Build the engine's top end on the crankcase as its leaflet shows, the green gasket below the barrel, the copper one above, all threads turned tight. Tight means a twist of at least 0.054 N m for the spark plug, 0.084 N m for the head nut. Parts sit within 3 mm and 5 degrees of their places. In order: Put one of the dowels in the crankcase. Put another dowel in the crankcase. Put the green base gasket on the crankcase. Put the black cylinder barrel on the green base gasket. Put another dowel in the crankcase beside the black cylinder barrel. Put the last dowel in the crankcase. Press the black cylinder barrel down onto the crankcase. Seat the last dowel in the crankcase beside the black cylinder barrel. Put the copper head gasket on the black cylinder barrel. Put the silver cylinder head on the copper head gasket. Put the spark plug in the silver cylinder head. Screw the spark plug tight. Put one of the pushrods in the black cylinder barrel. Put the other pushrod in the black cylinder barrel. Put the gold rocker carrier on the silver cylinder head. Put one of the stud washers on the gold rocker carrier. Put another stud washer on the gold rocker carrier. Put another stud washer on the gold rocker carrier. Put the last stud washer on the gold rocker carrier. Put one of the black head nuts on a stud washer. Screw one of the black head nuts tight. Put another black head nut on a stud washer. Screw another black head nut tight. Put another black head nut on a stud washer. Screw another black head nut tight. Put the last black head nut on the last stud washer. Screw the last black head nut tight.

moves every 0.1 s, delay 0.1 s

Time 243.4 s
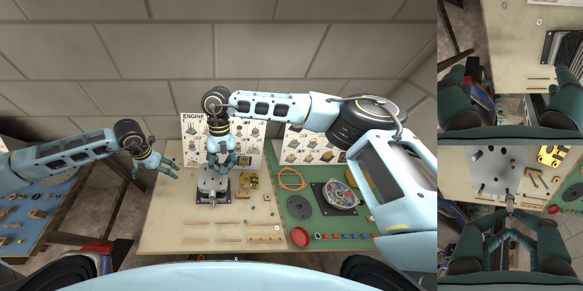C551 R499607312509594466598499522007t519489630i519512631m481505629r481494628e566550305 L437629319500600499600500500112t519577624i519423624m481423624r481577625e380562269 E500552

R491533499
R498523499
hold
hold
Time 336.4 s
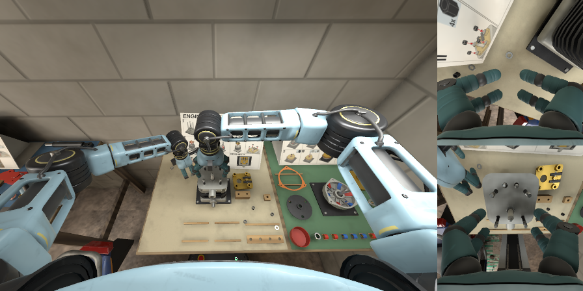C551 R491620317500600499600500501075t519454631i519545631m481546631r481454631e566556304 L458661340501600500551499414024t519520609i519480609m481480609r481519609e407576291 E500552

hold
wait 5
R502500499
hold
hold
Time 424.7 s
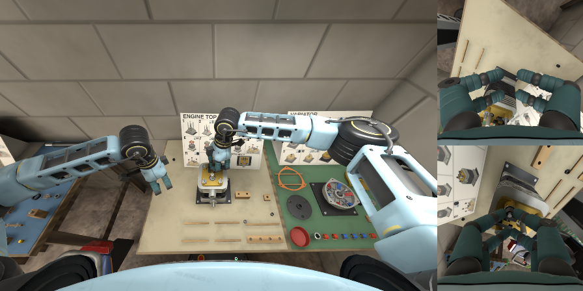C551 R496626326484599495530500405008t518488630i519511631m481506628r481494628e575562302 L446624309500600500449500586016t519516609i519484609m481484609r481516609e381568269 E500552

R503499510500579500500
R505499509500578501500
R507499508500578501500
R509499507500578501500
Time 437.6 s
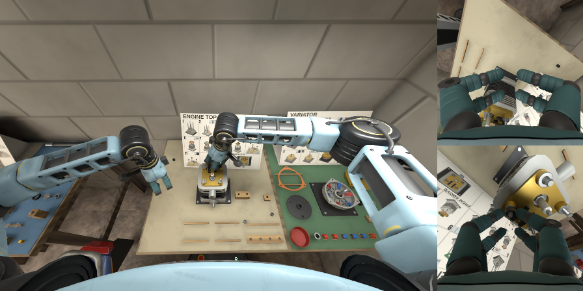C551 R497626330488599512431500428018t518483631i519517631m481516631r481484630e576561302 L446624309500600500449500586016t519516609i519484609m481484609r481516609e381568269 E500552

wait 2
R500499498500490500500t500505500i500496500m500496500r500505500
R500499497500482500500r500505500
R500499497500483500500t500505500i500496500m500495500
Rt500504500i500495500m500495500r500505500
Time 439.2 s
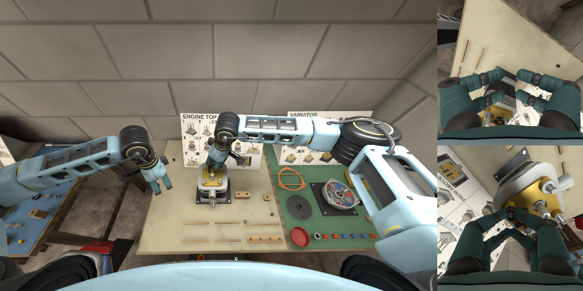C551 R496626330486599510443500418006t519490630i519512631m481505628r481496628e576561302 L446624308500600500449500586016t519516609i519484609m481484609r481516609e381568269 E500552

R504499502500536500500e498498501
R505499502500540500500i500459467r500533472
R504499502500533500500
R503499501500521500500
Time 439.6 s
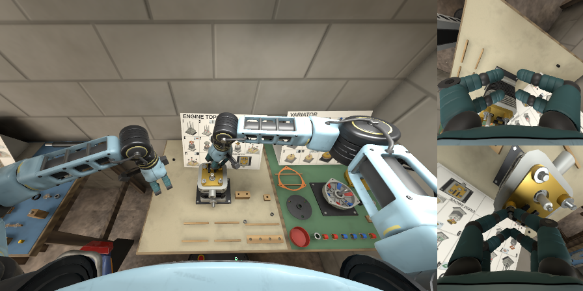C551 R497626331490599514418500443006t518490630i519512630m481505628r481496628e576561302 L446624309500600500449500586016t519516609i519484609m481484609r481516609e381568269 E500552

hold
hold
hold
hold
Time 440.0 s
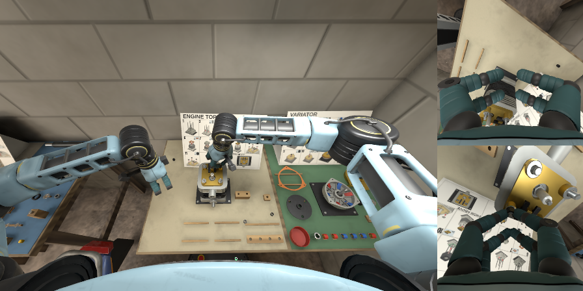C551 R498626331492599515411500454006t517490630i519512630m481505628r481496628e575561302 L446624309500600500449500586016t519516609i519484609m481484609r481516609e381568269 E500552

Rt501522488i500466478m500473481r500527481
Rt500508497i500487495m500490495r500510495
Rt500499500i500501500m500501500r500499500
Rt500497500i500503500m500503500r500497500
Rt500496500i500504500m500504500r500496500
hold
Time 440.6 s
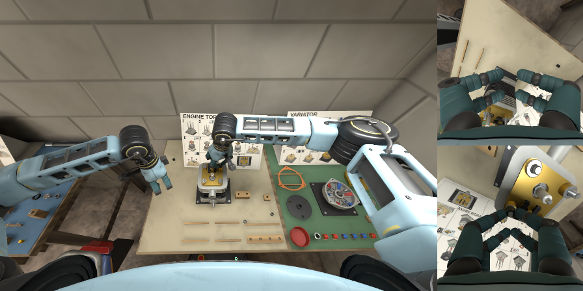C551 R498626331492599515411500455012t517487631i519515631m481508629r481493628e575561302 L446624309500600500449500586016t519516609i519484609m481484609r481516609e381568269 E500552

hold
Rt501499500m500503501r500495501
Rt501498500m500505502r500494502
Rm500506502r500493502
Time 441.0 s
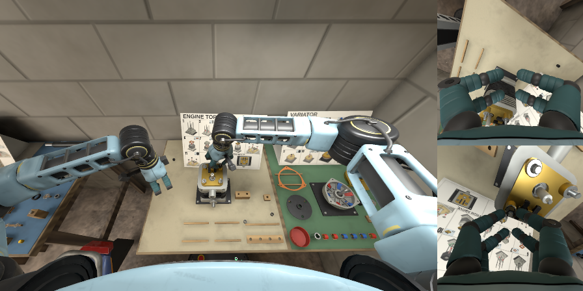C551 R498626331492599515411500455016t518485631i519517631m481511629r481490629e575561302 L446624309500600500449500586016t519516609i519484609m481484609r481516609e381568269 E500552

hold
Rm500504501r500496501
hold
hold
R499499497501486500500t500504500i500495500m500496500r500504500
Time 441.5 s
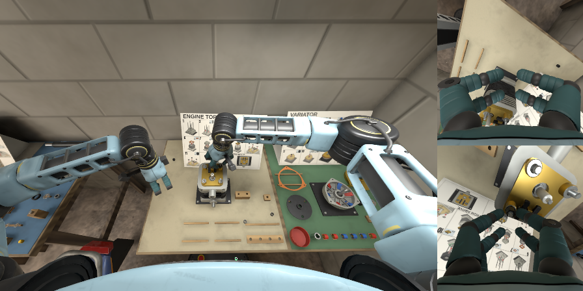C551 R498626331492599515411500455018t518483631i519517631m481517631r481483631e575561302 L446624309500600500449500586016t519516609i519484609m481484609r481516609e381568269 E500552

R498499496501474500500
R498499497500475500500i500495500
R499500498500484500500t500504500i500499500m500496500r500504500
Rt501500500i500498499m500499500r500501500
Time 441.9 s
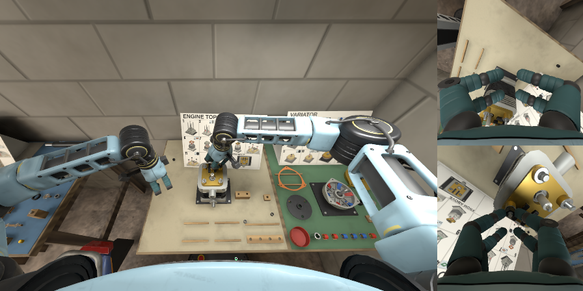C551 R497626331489599513423500436011t518487631i519514631m481513631r481487631e576561302 L446624309500600500449500586016t519516609i519484609m481484609r481516609e381568269 E500552

Rt500504498i500491496m500493497r500507497
Rt500508496i500483493m500487494r500513494
Rt500511495i500480491m500483492r500516492
Rm500488494
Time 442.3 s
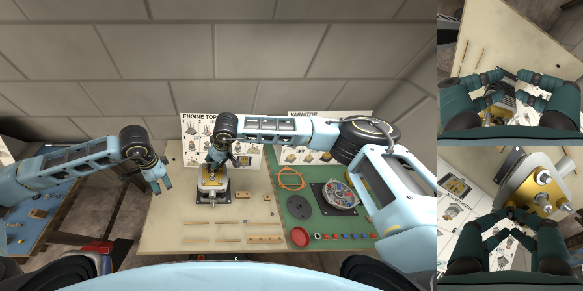C551 R497626331489599513426500433008t518488630i519512631m481506628r481494628e576561302 L446624309500600500449500586016t519516609i519484609m481484609r481516609e381568269 E500552

Rt500511495i500481491m500489494
Rt500518491i500470483m500479487r500521487
Rt500527483i500459469m500467474r500533474
R502499499500507500500t500527483i500459468m500467473r500533473
R504499500500518500500
R505499501500528500500i500459468
R505499501500533500500
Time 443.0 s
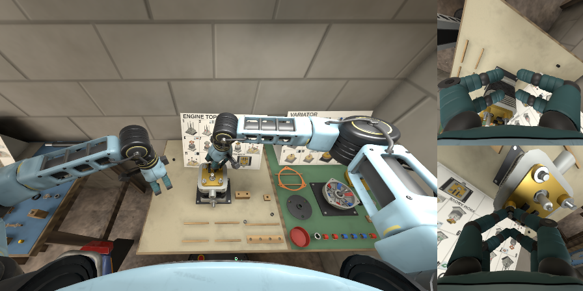C551 R497626331490599514419500442006t518489629i519512630m481505628r481495628e576561302 L446624309500600500449500586016t519516609i519484609m481484609r481516609e381568269 E500552

R505499501500529500500
R504498500500519500500
hold
hold
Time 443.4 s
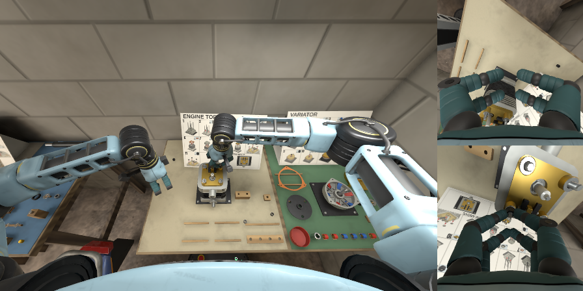C551 R498626331495599516405500468006t518489629i519512630m481505628r481495628e575562302 L446624309500600500449500586016t519516609i519484609m481484609r481516609e381568269 E500552

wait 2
Rt501521489i500466478m500474482r500526482
Rt500507497i500487495m500490495r500510495
Rt500499500i500501500m500501500r500499500
Rt500497500i500503500m500503500r500497500
hold
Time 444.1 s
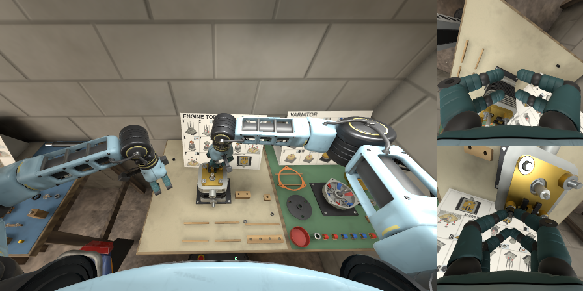C551 R499626331495599516405500469009t517488630i519513631m481506628r481494628e575562302 L446624309500600500449500586016t519516609i519484609m481484609r481516609e381568269 E500552

R501500499
Ri500500499m500501500r500499500
Rt500501500
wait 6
R499499498500485500500t501501502i500497501m500502503r500498503
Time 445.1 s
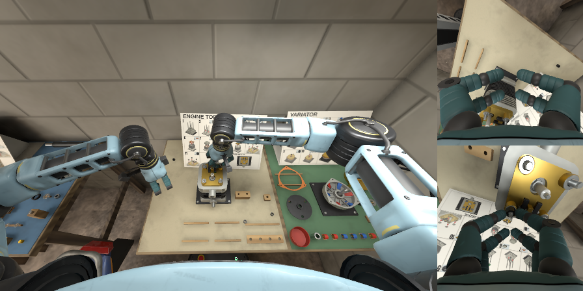C551 R499626331495599516405500469013t517487629i519516630m481508628r481492628e575562302 L446624309500600500449500586016t519516609i519484609m481484609r481516609e381568269 E500552

R497499497500472500500
R498499497501473500500t501502502i500496501m500501503r500499503
R499500498t501501499i500497499m500501500r500499500
Rt500506497i500490496m500492497r500507497
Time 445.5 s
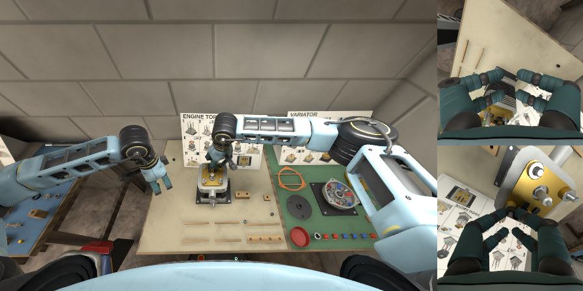C551 R498626331491599515415500447011t518487632i519514632m481510631r481490631e575562302 L446624309500600500449500586016t519516609i519484609m481484609r481516609e381568269 E500552

Rt500510495i500483492m500486493r500514493
Rt500512495i500481491m500484492r500516492
R501499499t500512495i500481491m500486493r500514493
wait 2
Rt500519490i500470482m500477485r500523485
Rt500527483i500459469m500466472r500534472
R502499499500505500500t500528482i500458468m500465471r500535471e498497501
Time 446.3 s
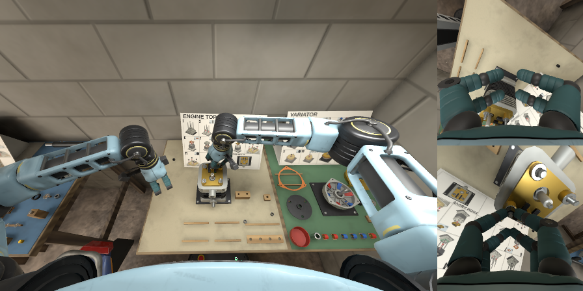C551 R497626331491598515416500445007t519489630i519512631m481505629r481495628e576562302 L446624309500600500449500586016t519516609i519484609m481484609r481516609e381568269 E500552

R503499500500514500500e498497501
R504499500500524500500i500458467
R505499500500531500500
R504499500500528500500
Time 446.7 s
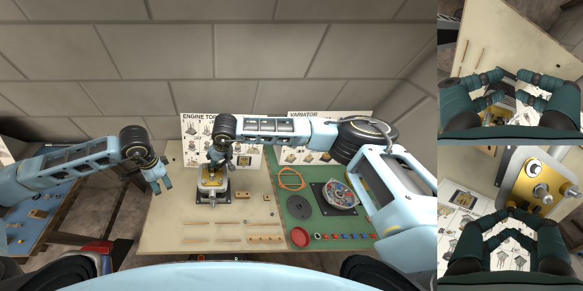C551 R498626331493598516408500460006t518490630i519512631m481505628r481495628e575561302 L446624309500600500449500586016t519516609i519484609m481484609r481516609e381568269 E500552

R503499500500519500500
hold
hold
hold
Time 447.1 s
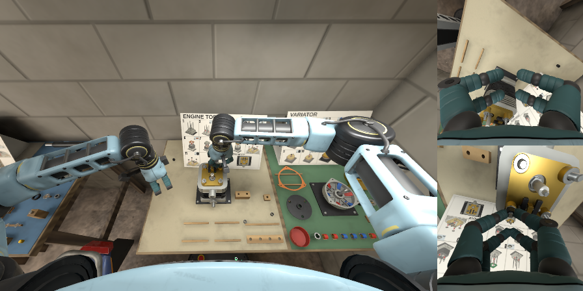C551 R499626332497599517402500480006t517490630i519512631m481505628r481495628e574562302 L446624309500600500449500586016t519516609i519484609m481484609r481516609e381568269 E500552

hold
Rt501521488i500466478m500472480r500528480
Rt500508497i500487495m500490495r500510495
Rt500499500i500501500m500501500r500499500
Rt500497500i500503500m500503500r500497500
R501499499t500496500i500504500m500504500r500496500
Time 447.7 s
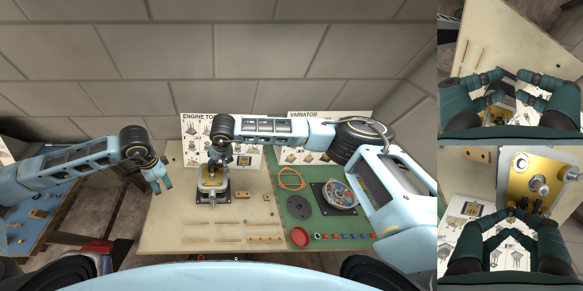C551 R499626332497599517402500480010t517488630i519514631m481506629r481493629e574562302 L446624309500600500449500586016t519516609i519484609m481484609r481516609e381568269 E500552

hold
hold
Rt501499500m500505501r500495501
Rt501499501m500506502r500494502
Rt501498501m500507502r500494502
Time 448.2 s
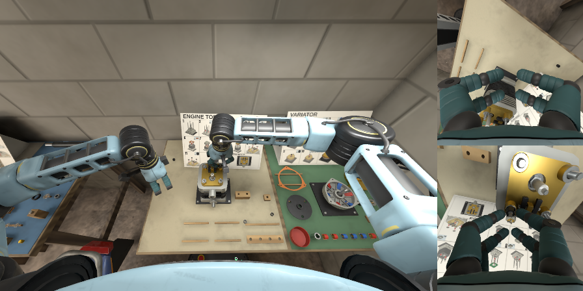C551 R499626332497599517402500480016t517485630i519517631m481510629r481490629e574562302 L446624309500600500449500586016t519516609i519484609m481484609r481516609e381568269 E500552

Rr500495502
hold
hold
Rm500501500
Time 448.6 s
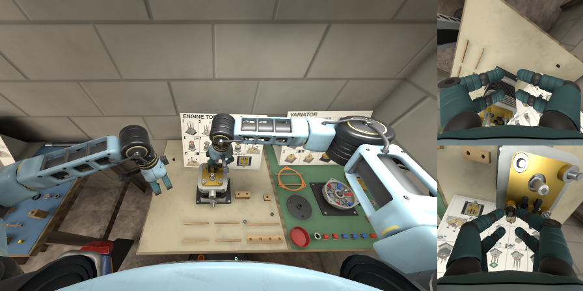C551 R499626332497599517402500480018t518483631i519517631m481517631r481483631e574562302 L446624309500600500449500586016t519516609i519484609m481484609r481516609e381568269 E500552

Rm500501500r500499500
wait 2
R501490499 L498501509501495499500
R502481499500499500500t500498500i500502500m500502500r500498500 L496504521503490498500
R504475497500494500500 L493507536505483497500
R508477495500488500500 L490510547507478496500
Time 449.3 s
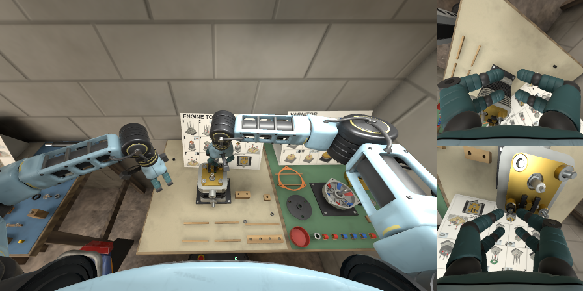C551 R499623332497599517402500480020t518482631i519518631m481518631r481482631e574561302 L445625313501600502443499582016t519516609i519484609m481484609r481516609e381568269 E500552

R513485492500478500500 L488511557509474495500
R518494489500469500500 L487513563510471495500e509505512
R521501487500463500500 L487513566511469494500
R523504486500460500500 L486513567512469494500
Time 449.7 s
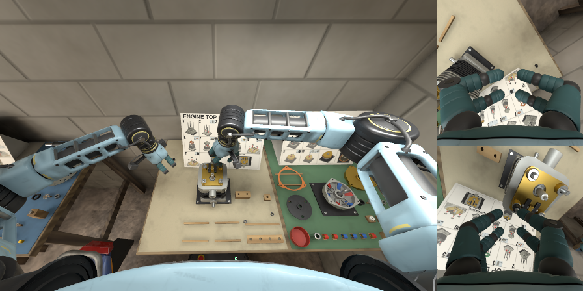C551 R503618329492598516411500455022t518481631i519519631m481519631r481481631e580558301 L441629332505599511422497562016t519516609i519484609m481484609r481516609e384570272 E500552

R523505486499459500500 L486513567512468494500
R523505486499459500500 L486513566512469495500
R523505486500460500500e523498487 L487512561511471495500
R523505485500460500500e524497486 L488511554510474496500
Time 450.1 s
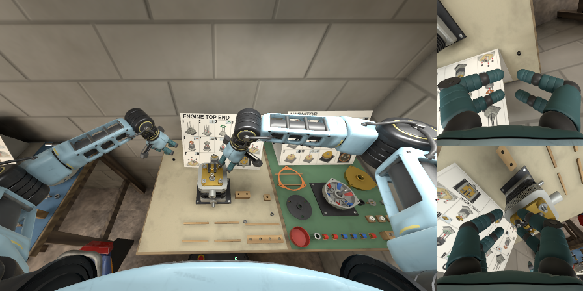C551 R510620325486598510440500420022t518481631i519519631m481519631r481481631e589558297 L437634354505597524405498531016t519516609i519484609m481484609r481516609e389573278 E500552

R522505485500459500500 L491508543508479497500
R522504486500459500500 L493506532506484498500
R522504486500459500500 L496503519505490499500
R522503486500459500500
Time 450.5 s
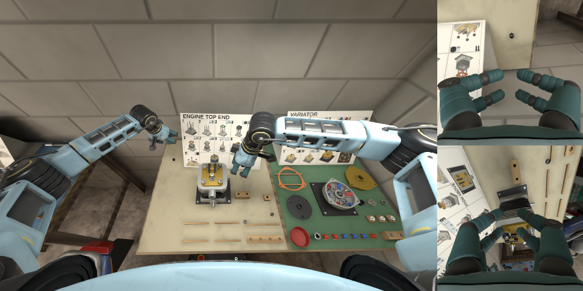C551 R517621320483598503483500401022t518481631i519519631m481519631r481481631e597557292 L433637369503595532400500508016t519516609i519484609m481484609r481516609e395576283 E500552

R522502485500459499500
R522501486500459499500
R522500486500459499500 L500499499
R521500486500459500500
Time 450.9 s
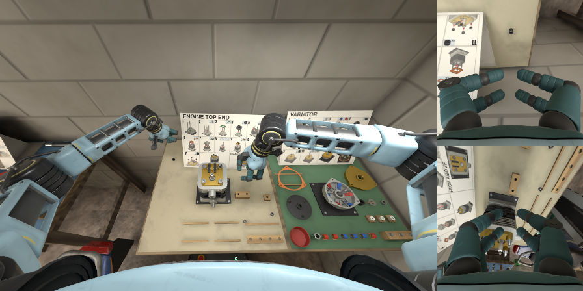C551 R524622316484599495529500404022t518481631i519519631m481519631r481481631e602557288 L433637370502594534400500505016t519516609i519484609m481484609r481516609e396576284 E500552

R521500486500459500500
R521500486499459500500e509495492
R521500486499459500500
R521500486500459499500
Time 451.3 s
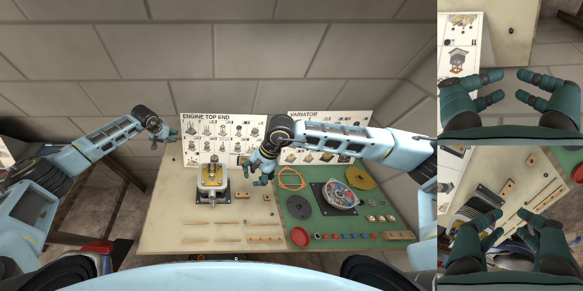C551 R531622311487598488569500428022t518481631i519519631m481519631r481481631e606557284 L433637370502594534400500505016t519516609i519484609m481484609r481516609e396576284 E500552

R521499486500459500500
R522501486500459500500
R521505485500459500500
R521511485500459499500
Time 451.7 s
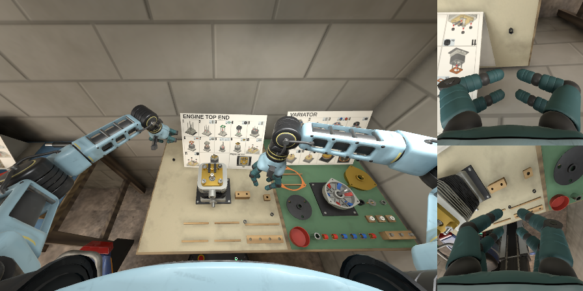C551 R539623307494598484594501467022t518481631i519519631m481519631r481481631e609556281 L433637370502594534400500505016t519516609i519484609m481484609r481516609e396576284 E500552

R521520485500459499500
R521528486500459499500
R521535485500459500500
R521538485500459500500e503509494
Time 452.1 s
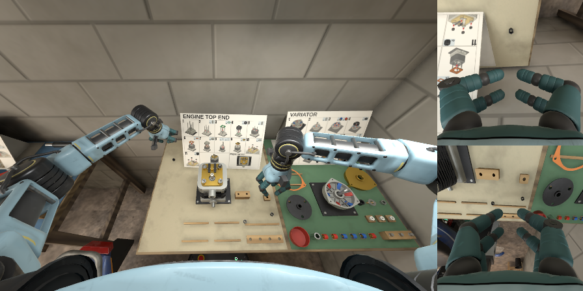C551 R546630302502599483599500513022t518481631i519519631m481519631r481481631e611557278 L433637370502594534400500505016t519516609i519484609m481484609r481516609e396576284 E500552

R521540485500459500500e504507494
R521540485500460500500
R521539485500460500500
R521539485500459500500
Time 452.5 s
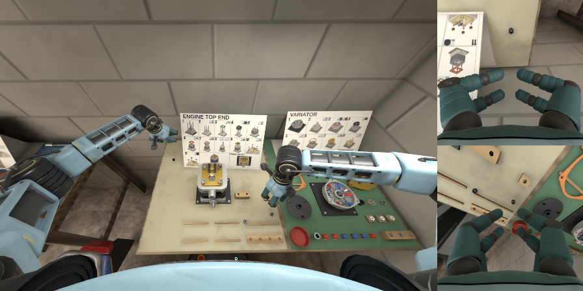C551 R553643298510598485583500556022t518481631i519519631m481519631r481481631e612560276 L433637370502594534400500505016t519516609i519484609m481484609r481516609e396576284 E500552

R521539485501459500500
R521540485501460500500
R519540486501464500500
R516540488500470500500
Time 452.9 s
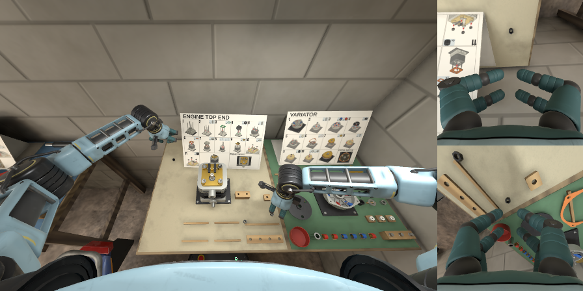C551 R560656293515598491549500587022t518481631i519519631m481519631r481481631e613564274 L433637370502594534400500505016t519516609i519484609m481484609r481516609e396576284 E500552

R510537491500480500500
R505531495
R501520498
hold
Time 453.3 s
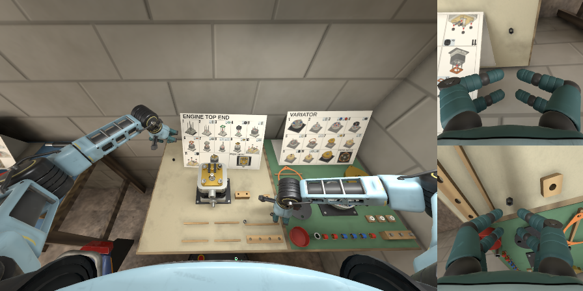C551 R563668291517598495528501596022t518481631i519519631m481519631r481481631e612568274 L433637370502594534400500505016t519516609i519484609m481484609r481516609e396576284 E500552

R500503499
Re498499503
hold
hold
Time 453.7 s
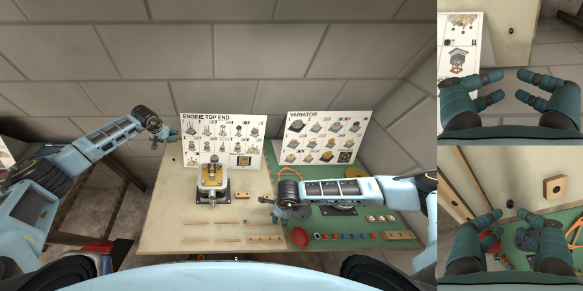C551 R563670291517598495528500596022t518481631i519519631m481519631r481481631e611569274 L433637370502594534400500505016t519516609i519484609m481484609r481516609e396576284 E500552

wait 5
R499499499
hold
hold
R500506499
R500512499500501500500
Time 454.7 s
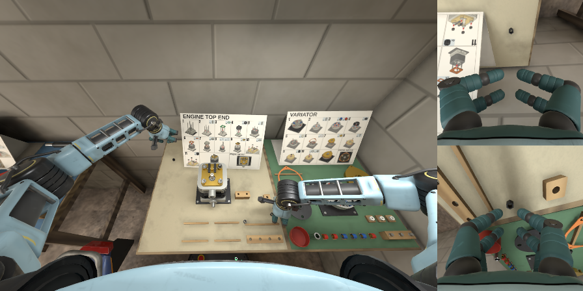C551 R563670291516599495528500596022t518481631i519519631m481519631r481481631e611569275 L433637370502594534400500505016t519516609i519484609m481484609r481516609e396576284 E500552

R500516499
R500515499
R499511499
hold
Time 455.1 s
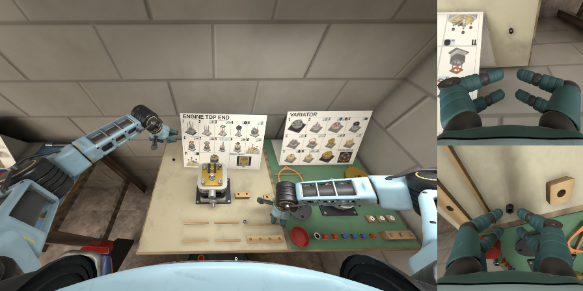C551 R563674291517598495529500596022t518481631i519519631m481519631r481481631e609571276 L433637370502594534400500505016t519516609i519484609m481484609r481516609e396576284 E500552

hold
Rt500505500i500495500m500495500r500505500
hold
Rt500505500r500505500
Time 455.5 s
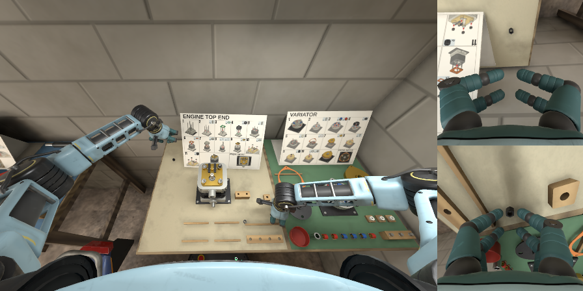C551 R563676291516599495529500596020t518483631i519518631m481517631r481482631e609572276 L433637370502594534400500505016t519516609i519484609m481484609r481516609e396576284 E500552

Rt500505500i500494500m500495500r500505500
Rt500505500m500495500r500505500
Ri500494500r500505500
Rt500501500i500496499m500499500r500502500
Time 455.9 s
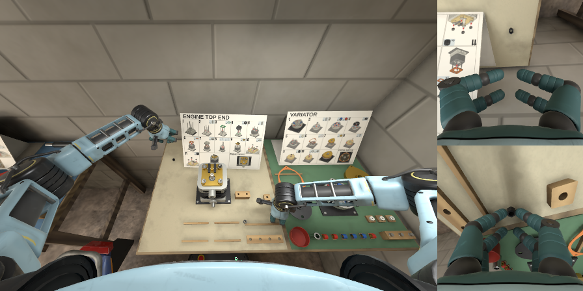C551 R563675291516599495529500596012t518489631i519516632m481512631r481488631e609571276 L433637370502594534400500505016t519516609i519484609m481484609r481516609e396576284 E500552

Rt500504498i500491497m500495498r500506498
Rt500507497i500486494m500491496r500509495
Rt500508496i500484493m500489495r500511494
hold
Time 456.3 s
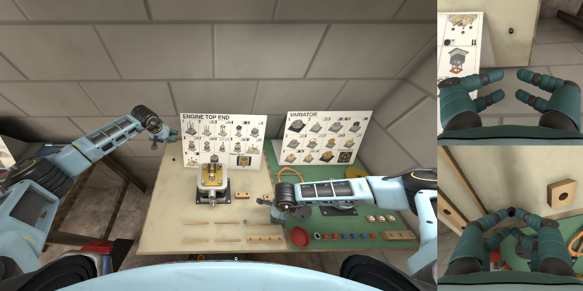C551 R563676291516599495529500596009t518490631i519515631m481507629r481494629e609571276 L433637370502594534400500505016t519516609i519484609m481484609r481516609e396576284 E500552

Rt500508496m500492496r500508496
Rt500508497
hold
hold
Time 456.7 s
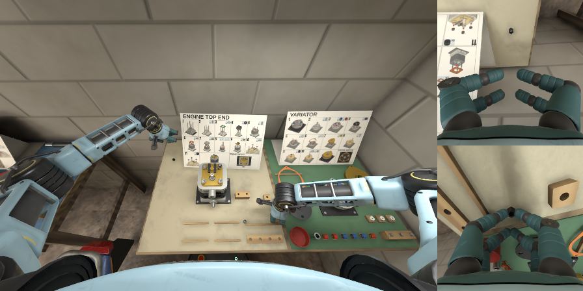C551 R563676291516599495529500596008t518490630i519514631m481506629r481494629e609572276 L433637370502594534400500505016t519516609i519484609m481484609r481516609e396576284 E500552

Lt500501503i500498503m500498503r500502503
Lt500512513i500488513m500488513r500512513
Lt500528521i500470522m500470522r500530522
Lt500540519i500457519m500457520r500543519
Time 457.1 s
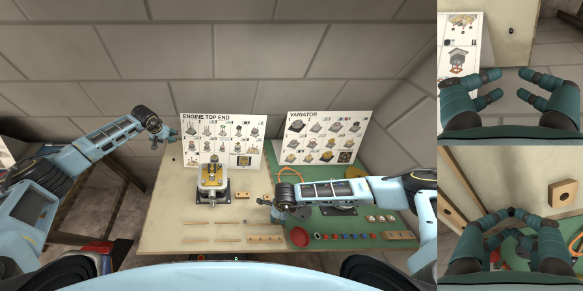C551 R563676291516599495529500596008t518490631i519514631m481506629r481494629e609572276 L433637370502594534400500505027t519522617i519479616m481479616r481521616e396576284 E500552

Lt500538509i500461511m500461511r500539511
Li500476503m500476503r500524503
Lt500511499i500487499m500487499r500513499
Rr500507496
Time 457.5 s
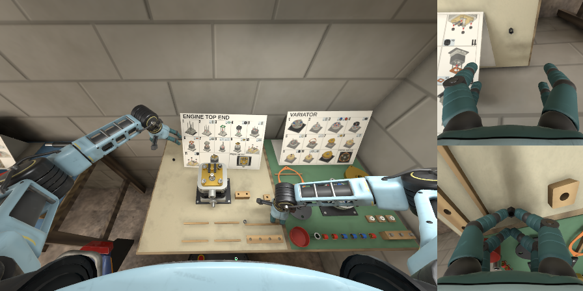C551 R563676291516599495529500596008t518490631i519514631m481506629r481494629e609572276 L433637370502594534400500505109t518564631i519438632m481438632r481562632e396576284 E500552

Rm500493496r500506496
R501494499t500507498i500487496m500495498r500505498 L496500503t500488500i500511500m500511500r500489500
R501483499t500504499i500492498m500498500r500502500 L488502510
R494470501500498500500i500493498m500500501r500501500 L485513513t500489500i500511500m500511500r500489500
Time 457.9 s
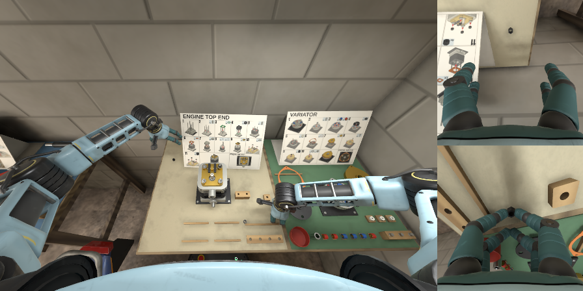C551 R563675291516599495529500596008t518490631i519514631m481506629r481494628e609571276 L432637371502594534400500505105t518560632i519439632m481438632r481561632e396576284 E500552

R482460505500495500500m500499500r500501500 L487532510t500490499i500510499m500510499r500490499
R469455510500492500500t500505498i500491497m500497499r500503499 L492551505t500489499i500510499m500510499r500490499
R457452515500489500500t500506497i500490496m500496498r500504498 L497564500t500489500i500510500m500511500r500489500
R449451518500486500500t500507497i500489496m500495498r500506498e473487535 L504563494t500488500i500511500m500511500r500488500
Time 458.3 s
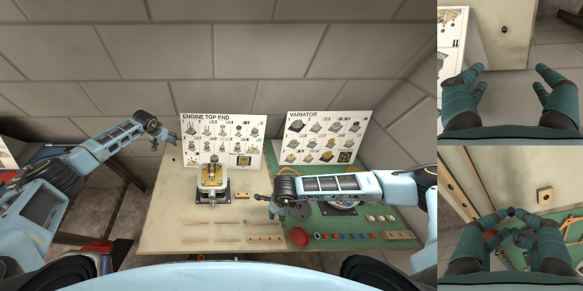C551 R557662293516599496523500597009t518490631i519514632m481507630r481493629e610567277 L428648375502594534400500505078t519546631i519452631m481451631r481548631e400579286 E500552

R445450519500485499500t500508497i500487495m500494497r500507497 L513551486t500487500i500512500m500512500r500488500
R444450519500484499500t500508497i500486495m500492497r500508497 L516538484t500488500i500511500m500512500r500488500
R444450518500484500500i500485494m500492496r500508496 L512529487t500488500i500512500m500512500r500488500
R444450518500484500500 L507522492t500488500i500512500m500512500r500488500
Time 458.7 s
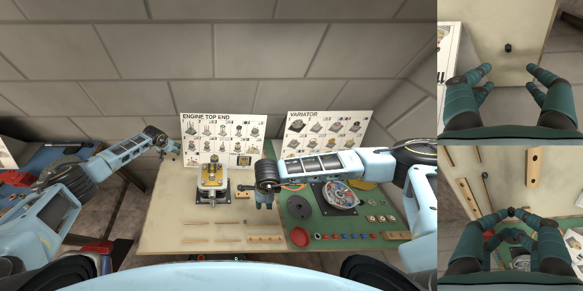C551 R539646300517598499507500600008t518490631i519514632m481506629r481494629e601563287 L432665371502594534400500505052t519532631i519464631m481464631r481535631e405586285 E500552

R444450518500484500500 L503513496t500489500i500512500m500512500r500488500
R444450519500485500500 Lt500495500i500512500m500512500r500489500
R444450518500485500500 Lt500496500i500506500m500506500r500494500
R446454517500485500500 Li500506500m500505500r500495500
